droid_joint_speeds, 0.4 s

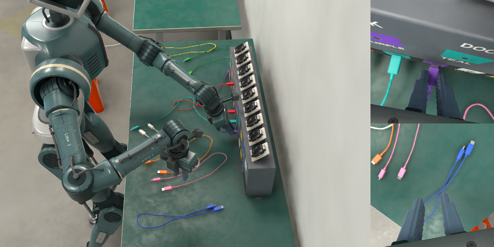R joints 38 71 -35 110 79 -96 -25, 404 -371 177, 4 6 -100, 83 -56 0, 24. L joints 54 -10 -62 50 20 -72 55, 596 -67 49, 47 0 -88, 1 -100 0, 13. Torso joints 445. Base. Camera 421 -1352 1427, 0 69 -72, 100 -3 -2

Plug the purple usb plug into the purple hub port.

[0.01, -0.02, -0.01, -0.03, -0.01, -0.01, -0.01, 0.78, 0.08, -0.10, 0.02, -0.31, -0.01, 0.19, -0.06, 1.00, 0.000, -0.001, 0.000, 0.000]
